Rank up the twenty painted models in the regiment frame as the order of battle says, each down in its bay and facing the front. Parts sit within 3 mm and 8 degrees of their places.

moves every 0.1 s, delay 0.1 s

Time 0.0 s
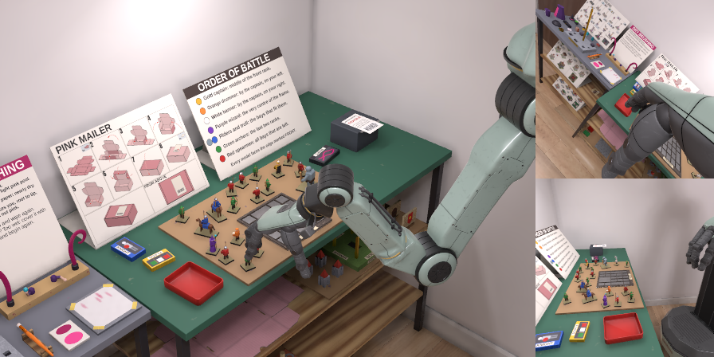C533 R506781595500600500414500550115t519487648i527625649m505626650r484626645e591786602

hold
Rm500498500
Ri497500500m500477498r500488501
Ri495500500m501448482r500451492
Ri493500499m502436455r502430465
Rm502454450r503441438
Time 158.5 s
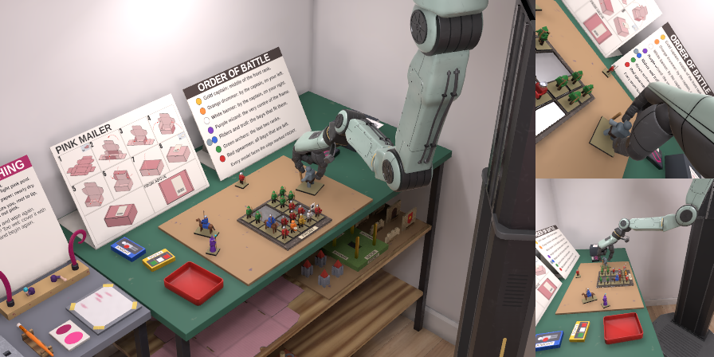C533 R532825752505597522417492555020t519529648i520584650m508552589r487548579e583754647

hold
hold
Rt500501500i500498500
Rt500505500i500494500
hold
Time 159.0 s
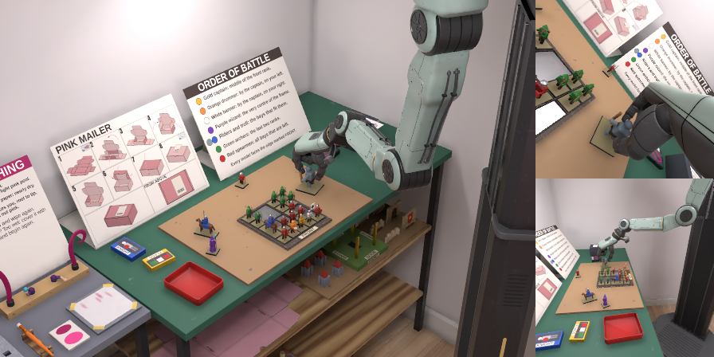C533 R532825752505597522417492555019t519529648i520583650m508552589r487548579e583754647

Ri501494500
Rt501504500i501494500
Ri501494500
Rt500504500i500494500
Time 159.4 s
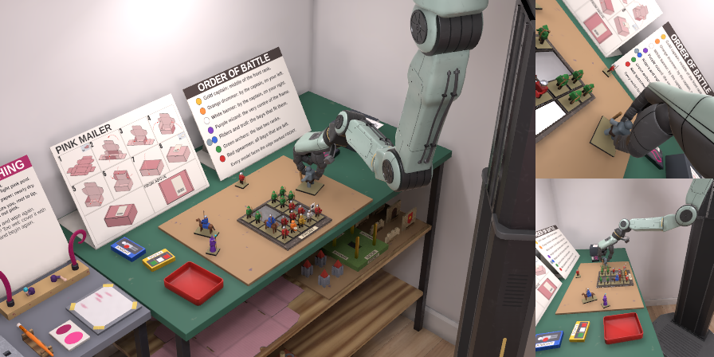C533 R532825752505597522417492555010t519534649i521575650m508553589r487548579e583754647

Rt500499500i500498499
Rt500505499i501493498m500500499r500501499
Rt501511497i502488496m500500496r500500497
R501498499t501516495i502485495r500500496
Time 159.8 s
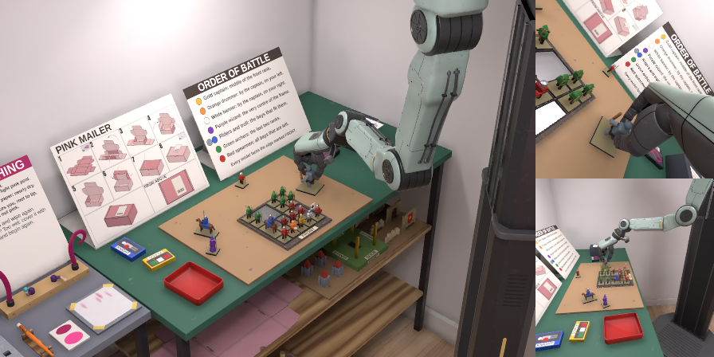C533 R532825752505597522417492555008t519535649i521572650m508553589r487548579e583754647

R501492499500499500500m500500496
R501485499500497500500m500500496r500500497
R504484497500490500500t502515496m500500496r500500497
R508487494500483500500m500500496r500500497
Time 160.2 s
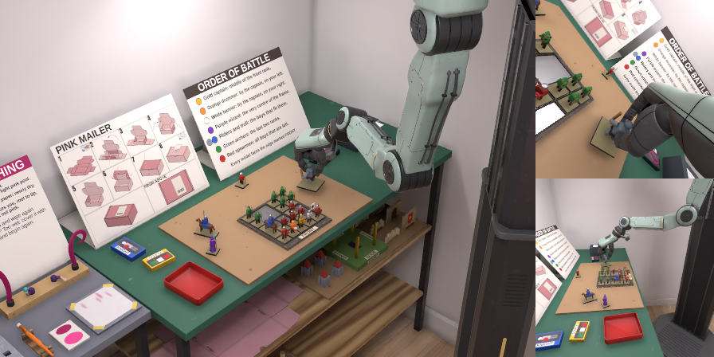C533 R533821752504597522415492552007t519536648i521572650m508553583r487548574e583754646

R512493492500477500500m500500496r500501497
R514497490500473500500r500501497
R514499489499471500500m500500497r500501497
R514500489499470500500m500501497r500501497
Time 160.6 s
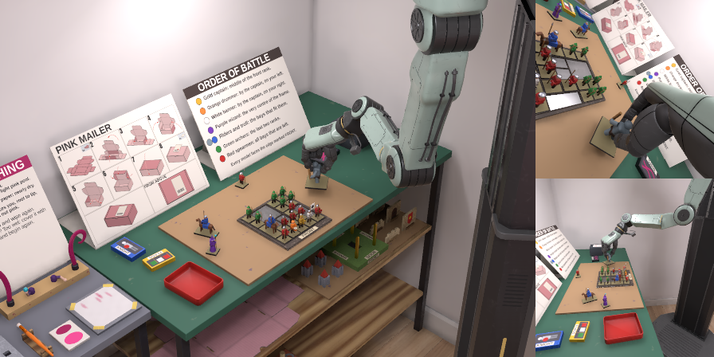C533 R538818748496597523402492518007t520536648i521572650m508553579r487549570e585754649

R514500490499470500500
R515501490499471500500
R513507491499474499500m500500499r500502499
R510513492499478499500
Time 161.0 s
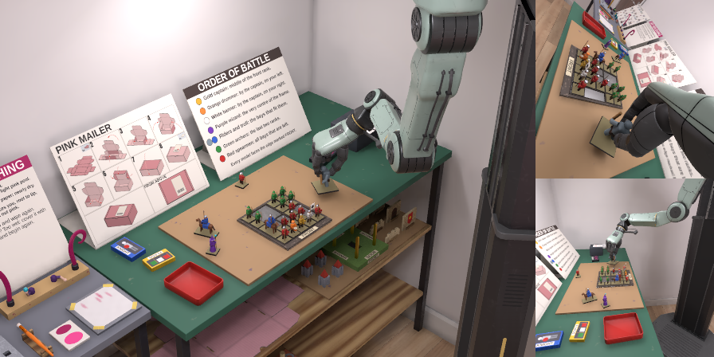C533 R543819743487597519404492474008t520536648i521572650m508554576r487550568e586751659

R506514495499486500500
R503512498499494500500
R501506499
hold
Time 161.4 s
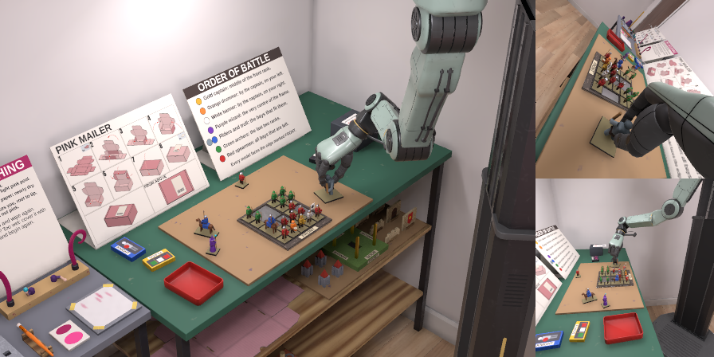C533 R545825741484597516410492458008t520536648i521572650m508554576r487552567e587747667

R500500499
hold
R500500500500499500500t501512497i502488496
Rt501505499i501496499
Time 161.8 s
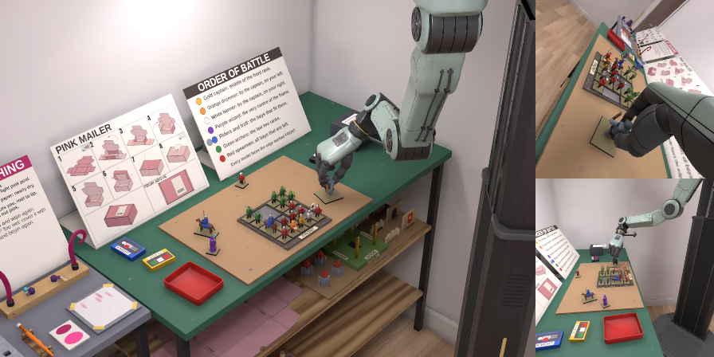C533 R545825741484598515410492458008t520536648i521572650m508554576r487552567e586747667

R500499500500499500500t500499500i500501500
hold
R500500500t500499500i500501500
hold
Rt500498500i499502500
R500499500t500499500i499501500
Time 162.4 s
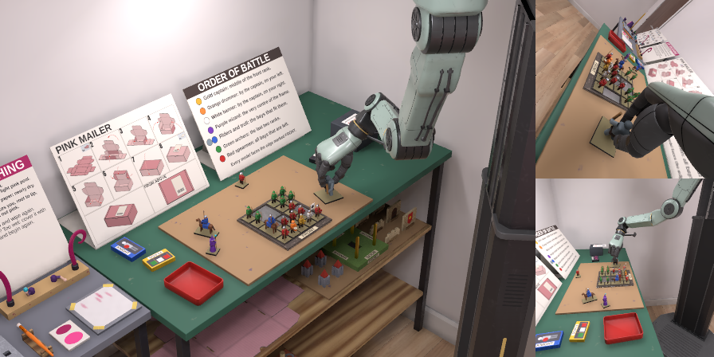C533 R545825741484598515410492456011t519534648i521574650m508554576r487552567e586747668

R500492500500502500500t500496500i499504500m500500501r500500501
R500485499500506500500t500494500i499508500m500500502r500498505
R500480499500514500500t500495500i499508500m500499508r500499506
R499478499500523500500t500498500m500499505r500499506
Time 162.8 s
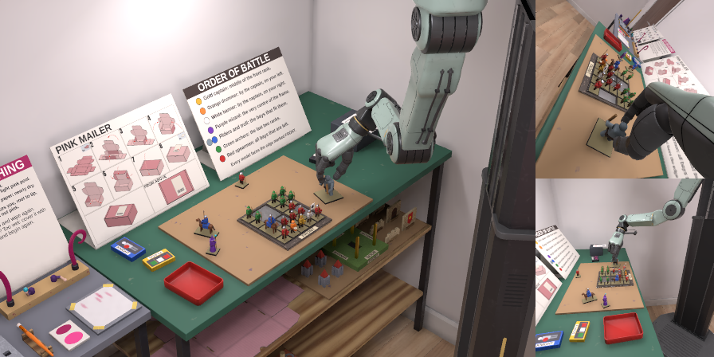C533 R545821741485598516407492463019t519529648i520580650m508554577r487551570e587748665

R499485498500529500500m500499508r500499506
R499494498500532500500m500500506r500499505
R499499499500533500500m500500506r500498505
R498500500501533500500r500499503
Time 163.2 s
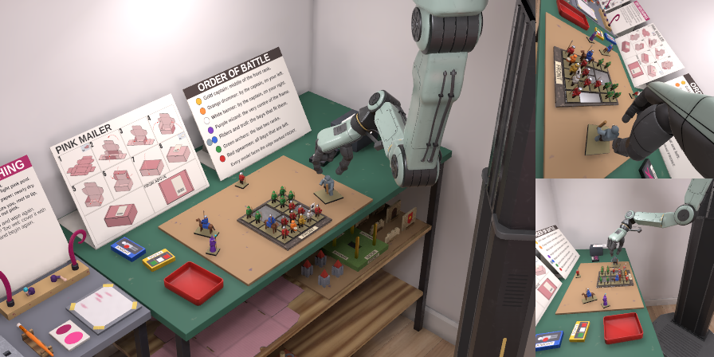C533 R546815741494598520400493507021t519528648i520584650m508552587r487549578e588754649

R498501499501531500500m500500502
R499501499501529500500
R499500500501527500500
R499500500501525500500
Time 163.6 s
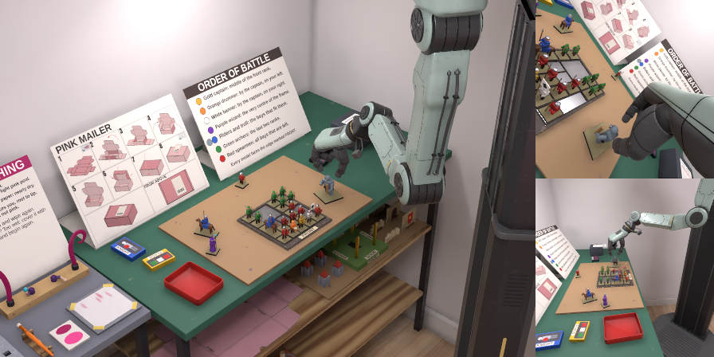C533 R546815741504598521414493551021t519528648i520584650m508552589r487548580e588756635

R499501500501524500500
R499501500501523500500
R498500500501521500500
R498500500500521500500
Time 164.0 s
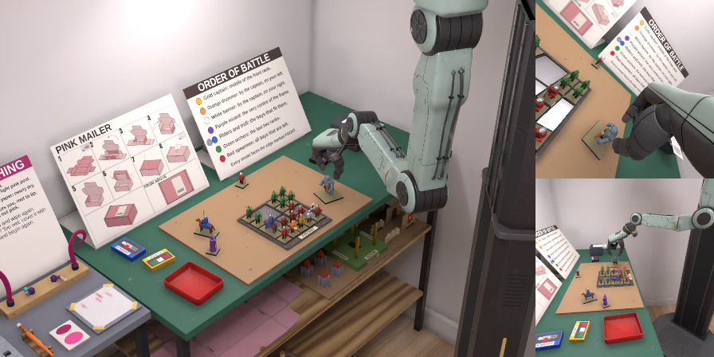C533 R546815741511598519437492578021t519528648i520584650m508552589r487548580e588757628

R499500500500522499500
R499500501500522499500
R499500501500522500500
R499500501500523500500
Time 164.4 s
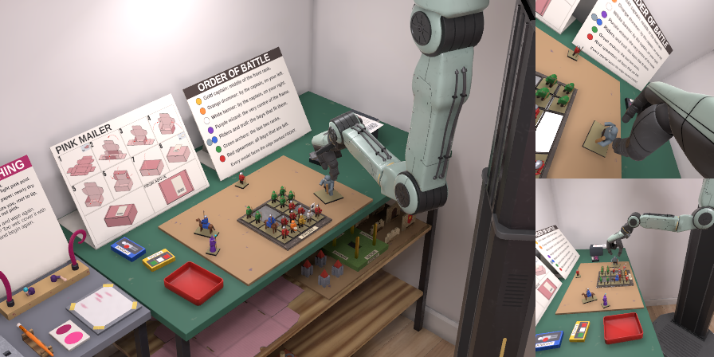C533 R545815741517598514466493594021t519528648i520584650m508552589r487548580e588757628

R499500501501525500500
R500499501501527500500
R500500501500529500500
R499500501499532499500
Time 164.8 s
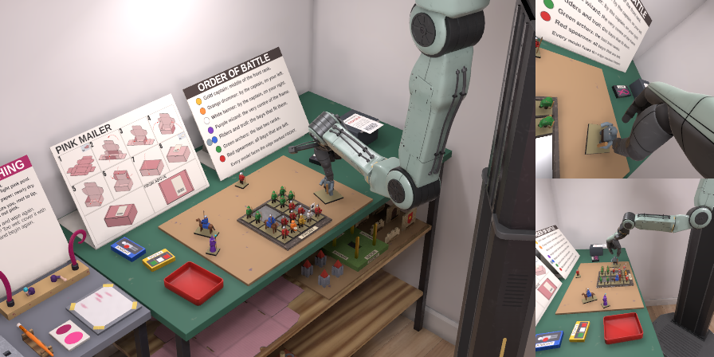C533 R545815741521598507505492600021t519528648i520584650m508552589r487548580e584756633

R499500502499534499500
R499500502499533500500
R500500501499533500500
R500500501499533500500
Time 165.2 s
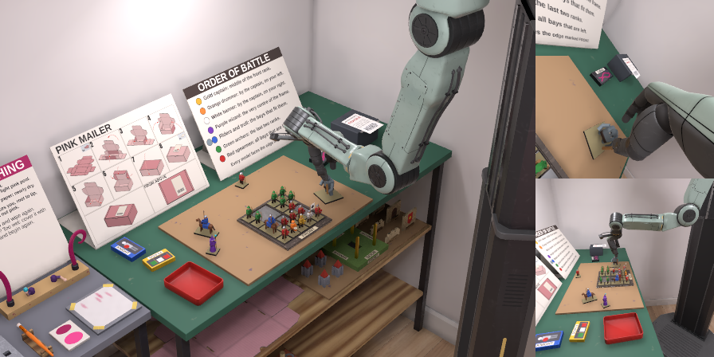C533 R545815741521598496552492585021t519528648i520584650m508552589r487548580e574753645

R500500501499533500500
R500500501499530500500
R501500501499522499500
R501500500499514500500
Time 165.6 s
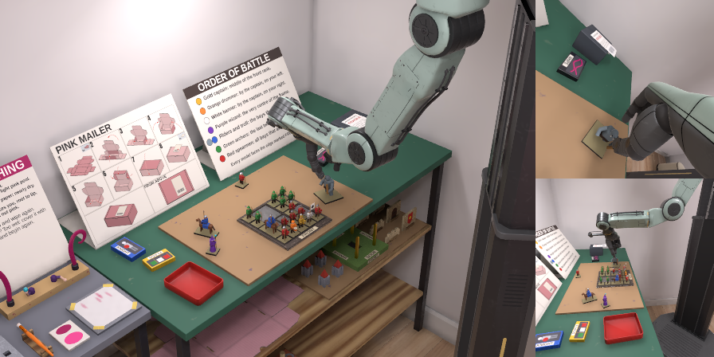C533 R545815741517598487585492552021t519528648i520584650m508552589r487548580e563747659

R501500500499507500500
hold
R500500499
hold
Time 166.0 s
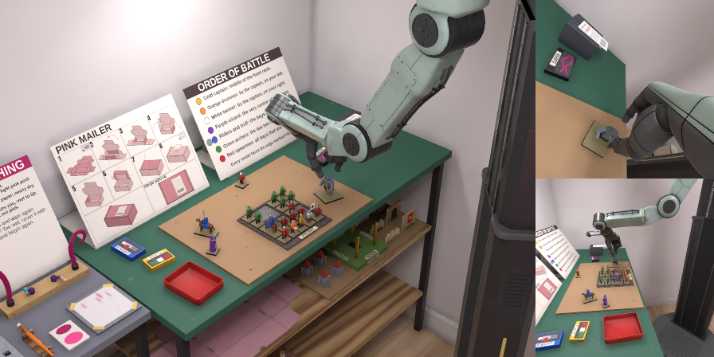C533 R545815741516598485589492544021t519528648i520584650m508552589r487548580e560744664

R500501500
R500507500500501500500
R500513500
R500517500
R500518500
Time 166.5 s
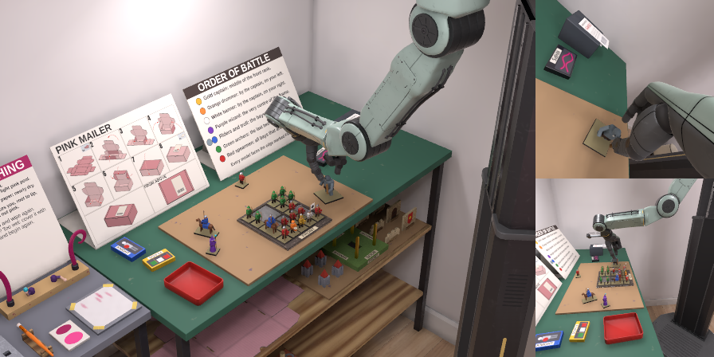C533 R545818741516597485590492544021t519528648i520584650m508552589r487548580e559743665

R500515500
R500509500
R500504500
hold
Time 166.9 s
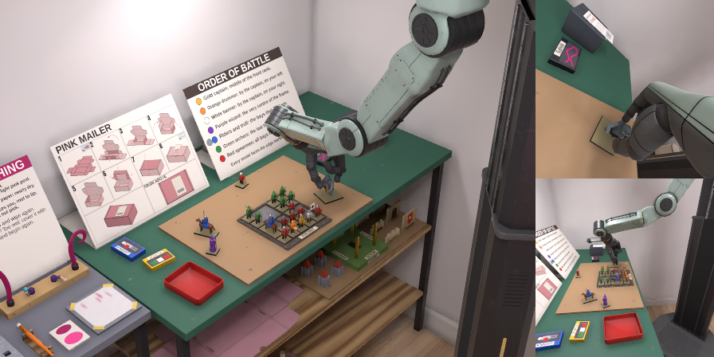C533 R545825741516597485590492544021t519528648i520584650m508552589r487548580e558742667

hold
Rt500501500i500497499
Rt500504500i501494500
Rt500504500
Rt500504500i500496500
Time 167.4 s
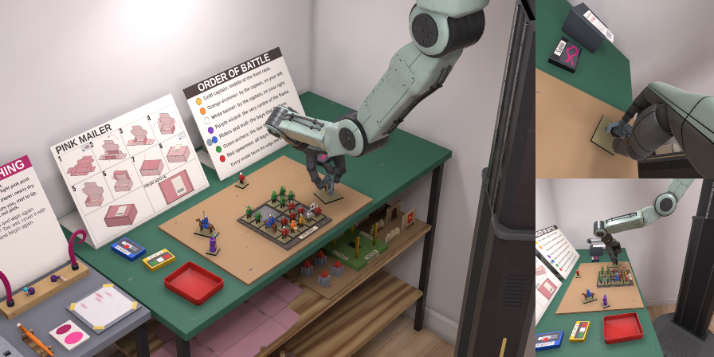C533 R545825741516597485590492544018t519529648i520581650m508552589r487548580e558742667

Rt500503500i500494500
Rt500503500
Rt500504500i500499500
Rt500504500
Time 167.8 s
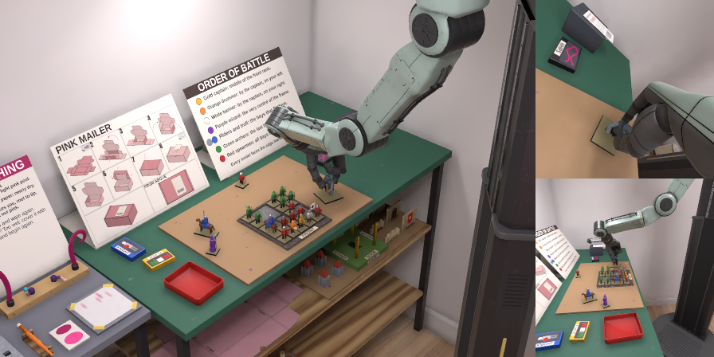C533 R545825741516598485590492544011t519534648i521576651m508552589r487548580e558742667

Rt500504500
Rt500501500i500496499
Rt501506498i502490497m500500498r500500498
Rt501511497i502485496m500499496r500500496
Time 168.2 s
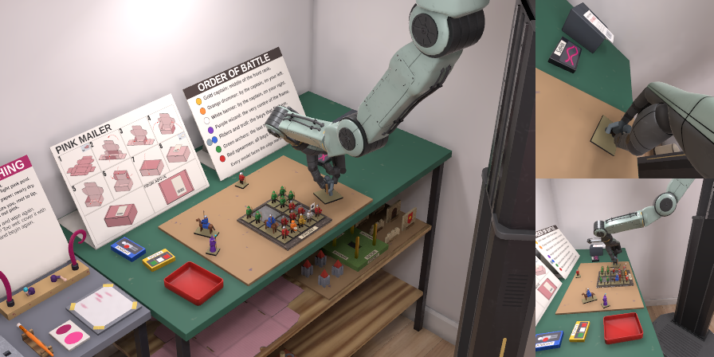C533 R545825741516598485590492544008t520537649i521575650m508552589r487548580e558742667

R500499500t501514496i502485496
R499492499500499500500m500500496r500500496
R497483498500497500500t501515496m500500496r500500497
R492474496500491500500m500500496r500500497
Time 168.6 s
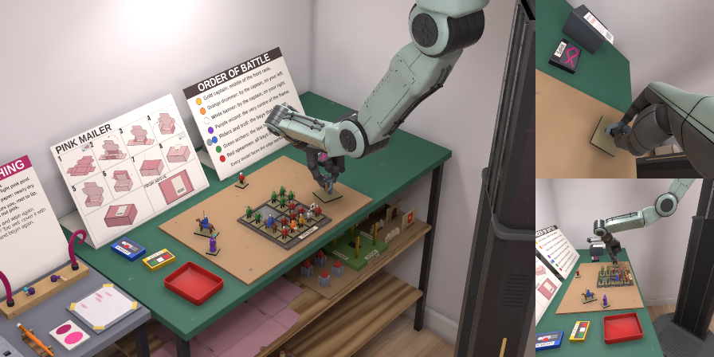C533 R545823741516598485589492545006t520537648i521573650m508552584r487548575e559742666

R488468493500486500500m500500496r500501497
R484468490500482500500
R478474486500475500500m500500496r500501497
R473482484500469500500
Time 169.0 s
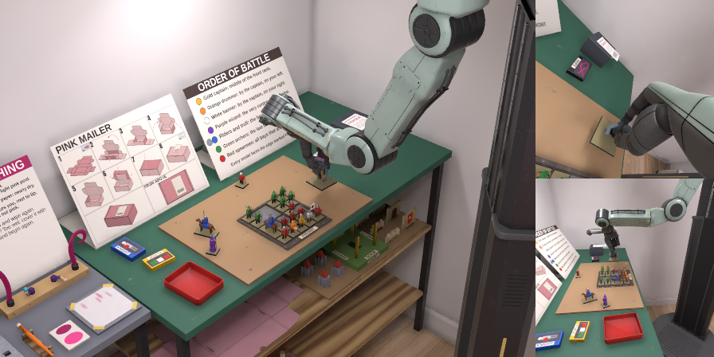C533 R539810738519598489576492565006t519537648i521573650m509552580r487549571e562747657

R472491483500467499500t502515496m500501497r500501497
R472498483500467500500
R472501483500467501500
R472501484500467501500m500501499r499501499
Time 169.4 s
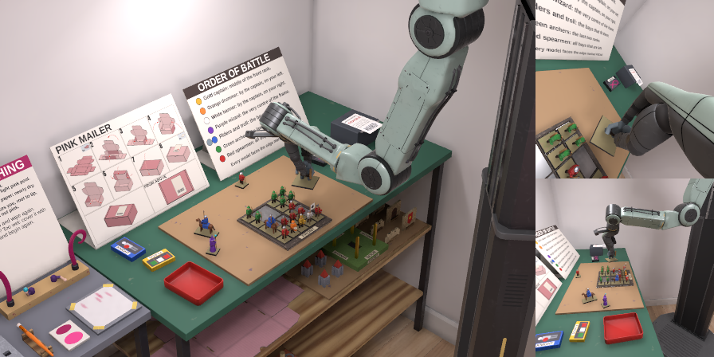C533 R527806731523597500535492593007t520537648i521573650m509553577r487550568e569753643

R472500484500467500500
R471500483499467501500
R472501484499467501500
R473501484500467501500
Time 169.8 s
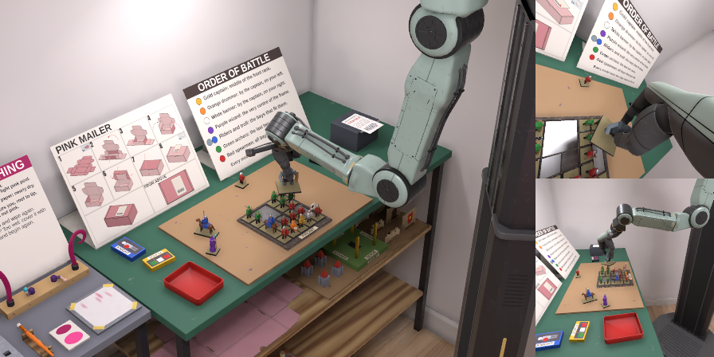C533 R514806724520597510485493599007t520537648i521573650m509554576r486551567e576755635

R473501484500467501500
R475505486499470502500
R480513489499477502500
R487521493500484501500
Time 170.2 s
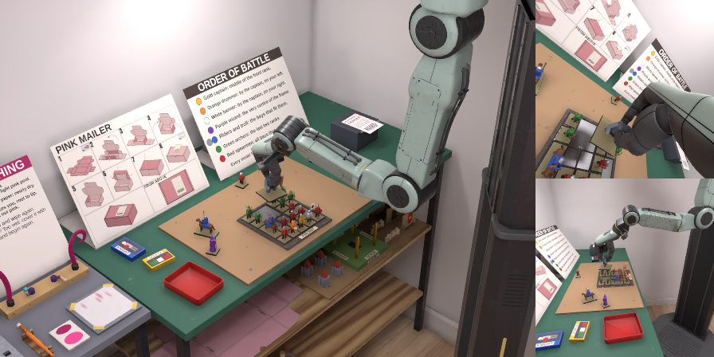C533 R503808718513597518442493581007t520537648i521573650m509554576r486551567e582756630

R493528496499492501500
R498529499
R500522500
R501513500500500501500
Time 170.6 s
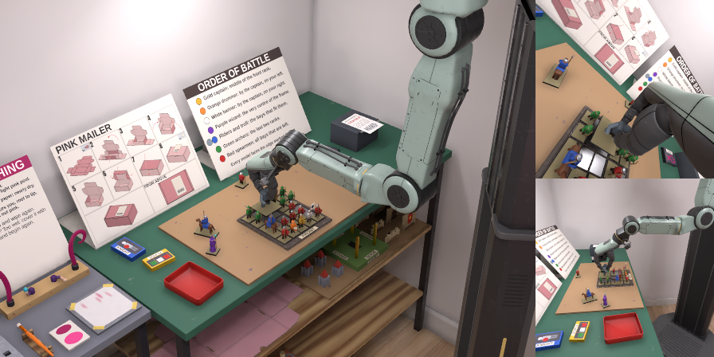C533 R500819717511598519434493575007t520537648i521573650m509554576r486551567e582756630

hold
hold
hold
hold
R499502501
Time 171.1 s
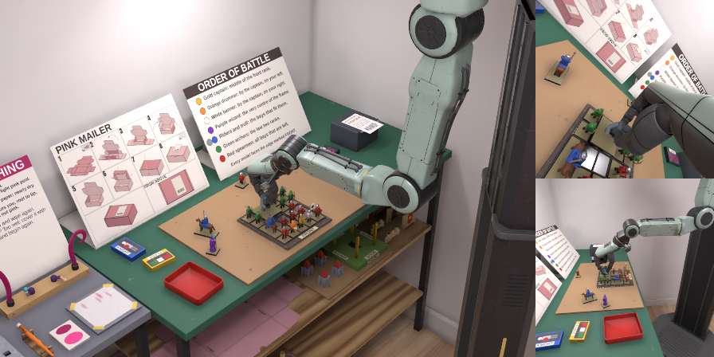C533 R500821717510598519434492575007t520537648i521573650m509554576r486551567e582756630

R499505501500499500500
R500506501
R500505500
hold
